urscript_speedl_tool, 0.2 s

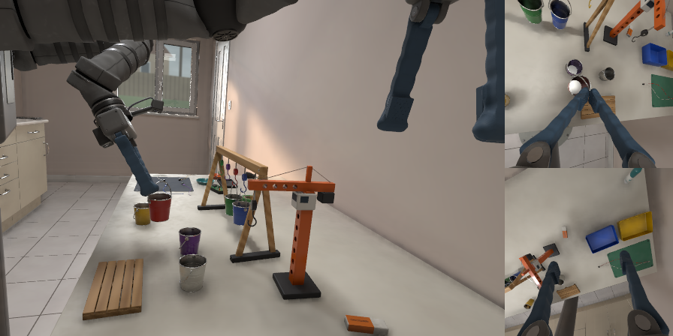R 171 -6 276, 0 100 0, 7 0 -100, 124. L -198 164 573, 53 83 -19, 16 -32 -93, 0. Camera 1114, 1 18 98, 100 -8 0

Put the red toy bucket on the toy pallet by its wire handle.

speedl(in_tool([0.000, 0.000, 0.000, 0.00, 0.00, 0.00]), a=5) # right
rq_move(0) # right
speedl(in_tool([-0.081, 0.155, 0.012, -0.25, -0.28, 0.56]), a=5) # left
rq_move(255) # left
